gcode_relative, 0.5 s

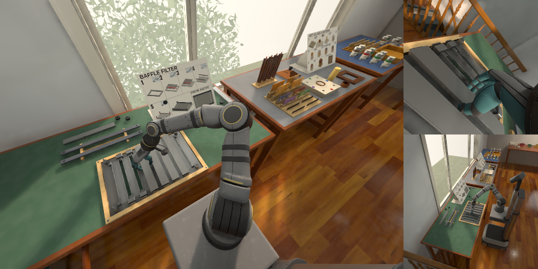R 436 172 28, 2 -1 -100, 0 100 -1, 33, tips 13 15 105, 18 61 105, 3 61 105. Base. Camera 7 119 652, 56 -33 -76, -51 -86 0

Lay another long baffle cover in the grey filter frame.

G91 G1 X0.9 Y-4.8 Z23.5 A0.0 B0.0 C0.0 S40.6
M100 (thumb) -0.1 -4.0 0.0
M100 (index) 0.1 4.1 0.1
M100 (middle) -0.1 3.9 0.0
